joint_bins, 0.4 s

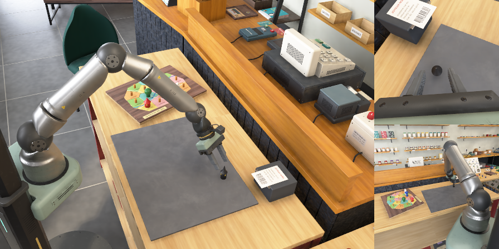R joints 32 46 -22 92 -29 24 -103, 411 -542 81, -7 -57 -82, -99 11 0, 46. Torso joints 505. Base. Camera -535 -923 1134, 66 37 -65, 50 -87 1

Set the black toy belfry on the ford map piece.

134 147 128 118 127 118 132 108 128 128 128 128
